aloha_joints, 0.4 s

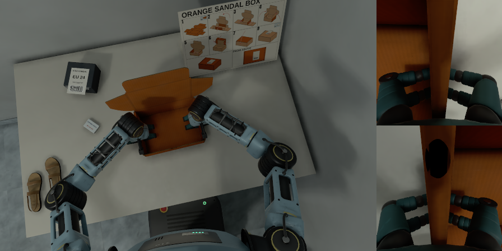R joints 53 23 -73 74 57 -82 -49, 505 -114 17, 0 -1 -100, -12 99 -1, 3, tips 19 -10 106, 19 10 107, -19 9 107, -19 -10 106. L joints 43 27 -62 85 49 -87 -35, 475 130 18, 0 0 -100, -12 99 0, 3, tips 19 9 105, 19 -10 105, -19 -11 105, -19 9 105. Torso joints 721. Base. Camera 251 -38 1118, 22 -3 -98, -13 -99 0
[0.746, 0.479, -1.087, 1.481, 0.858, -1.524, -0.612, 0.03, 0.019, 0.009, 0.105, 0.019, -0.010, 0.105, -0.019, -0.011, 0.105, -0.019, 0.009, 0.105, 0.925, 0.401, -1.271, 1.283, 0.995, -1.427, -0.854, 0.03, 0.019, -0.010, 0.106, 0.019, 0.010, 0.107, -0.019, 0.009, 0.107, -0.019, -0.010, 0.106, 0.721, 0.000, 0.000, 0.000]

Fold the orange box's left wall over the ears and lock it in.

[0.766, 0.412, -1.134, 1.383, 0.810, -1.538, -0.611, 0.18, 0.019, 0.021, 0.107, 0.019, -0.021, 0.107, -0.019, -0.022, 0.108, -0.019, 0.021, 0.107, 0.925, 0.397, -1.269, 1.273, 0.999, -1.422, -0.864, 0.18, 0.019, -0.021, 0.107, 0.019, 0.021, 0.108, -0.019, 0.021, 0.108, -0.019, -0.021, 0.107, 0.721, 0.000, 0.000, 0.000]
